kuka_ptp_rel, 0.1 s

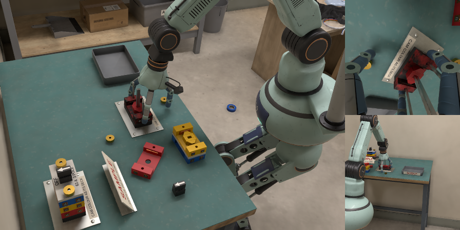R joints -17 22 105 -3 35 -3, 475 150 35, 14 6 -99, 92 36 15, 122, tips 0 -72 147, 59 33 148, -59 32 148. Torso joints 215. Camera 505 1014 796, -9 -73 -68, -100 5 9

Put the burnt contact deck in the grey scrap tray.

PTP_REL {A1 0.00, A2 -0.22, A3 -0.06, A4 0.02, A5 0.26, A6 -0.02}
GRIP(106.6)
